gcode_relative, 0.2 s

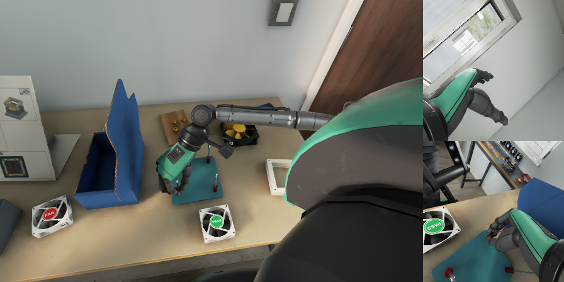R 348 -168 55, -7 3 -100, 0 100 3, 5, tips 16 36 124, 24 55 126, 6 56 125, -10 43 56, -22 41 51. L 407 436 742, 99 -7 14, -3 -96 -27, 96, tips 15 12 123, 21 -106 124, 4 -106 125, -13 -107 122, -28 -104 102. Base. Head -39 46. Camera 89 -51 566, 50 -44 -75, -63 -78 4

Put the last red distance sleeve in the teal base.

T1 G91 G1 X0.0 Y-0.1 Z-13.7 A0.0 B0.0 C0.0 S0.0
